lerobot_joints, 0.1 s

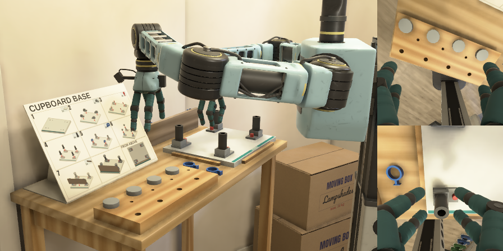R joints 87 69 -88 119 -91 90 -21, 413 -271 111, -1 0 -100, -33 -95 1, 38, tips 19 -28 131, 19 27 131, -19 28 131, -19 -27 131. L joints 97 31 -85 86 -84 100 -35, 514 122 207, 0 0 -100, 0 -100 0, 112, tips 19 66 131, 19 -66 131, -19 -66 131, -19 66 131. Torso joints 734. Base. Camera 147 1212 512, 22 -94 -27, -97 -23 0
{"right_j1.pos": 87.2, "right_j2.pos": 69.4, "right_j3.pos": -88.3, "right_j4.pos": 118.9, "right_j5.pos": -91.1, "right_j6.pos": 90.1, "right_j7.pos": -21.4, "right_grip.pos": 34, "right_thumb_x.pos": 18.9, "right_thumb_y.pos": -27.6, "right_thumb_z.pos": 130.8, "right_index_x.pos": 18.6, "right_index_y.pos": 27.1, "right_index_z.pos": 131.2, "right_middle_x.pos": -18.6, "right_middle_y.pos": 27.6, "right_middle_z.pos": 131.2, "right_ring_x.pos": -18.6, "right_ring_y.pos": -27.2, "right_ring_z.pos": 131.3, "left_j1.pos": 97.4, "left_j2.pos": 31.0, "left_j3.pos": -84.6, "left_j4.pos": 85.5, "left_j5.pos": -84.5, "left_j6.pos": 99.7, "left_j7.pos": -34.7, "left_grip.pos": 100, "left_thumb_x.pos": 18.6, "left_thumb_y.pos": 66.1, "left_thumb_z.pos": 131.0, "left_index_x.pos": 18.6, "left_index_y.pos": -66.1, "left_index_z.pos": 131.0, "left_middle_x.pos": -18.6, "left_middle_y.pos": -66.1, "left_middle_z.pos": 131.0, "left_ring_x.pos": -18.6, "left_ring_y.pos": 66.1, "left_ring_z.pos": 131.0, "t1.pos": 734.5, "forward.pos": 0.0, "left.pos": 0.0, "turn_left.pos": 0.0}

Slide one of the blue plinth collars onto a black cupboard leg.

{"right_j1.pos": 84.6, "right_j2.pos": 54.4, "right_j3.pos": -89.6, "right_j4.pos": 110.5, "right_j5.pos": -94.3, "right_j6.pos": 87.2, "right_j7.pos": -14.6, "right_grip.pos": 34, "right_thumb_x.pos": 18.9, "right_thumb_y.pos": -27.5, "right_thumb_z.pos": 130.8, "right_index_x.pos": 18.6, "right_index_y.pos": 27.6, "right_index_z.pos": 131.1, "right_middle_x.pos": -18.6, "right_middle_y.pos": 27.3, "right_middle_z.pos": 131.2, "right_ring_x.pos": -18.6, "right_ring_y.pos": -27.0, "right_ring_z.pos": 131.3, "left_j1.pos": 97.3, "left_j2.pos": 31.1, "left_j3.pos": -84.6, "left_j4.pos": 85.7, "left_j5.pos": -84.5, "left_j6.pos": 99.6, "left_j7.pos": -34.6, "left_grip.pos": 100, "left_thumb_x.pos": 18.6, "left_thumb_y.pos": 66.1, "left_thumb_z.pos": 131.0, "left_index_x.pos": 18.6, "left_index_y.pos": -66.1, "left_index_z.pos": 131.0, "left_middle_x.pos": -18.6, "left_middle_y.pos": -66.1, "left_middle_z.pos": 131.0, "left_ring_x.pos": -18.6, "left_ring_y.pos": 66.2, "left_ring_z.pos": 131.0, "t1.pos": 735.8, "forward.pos": 0.1, "left.pos": 0.0, "turn_left.pos": 0.0}
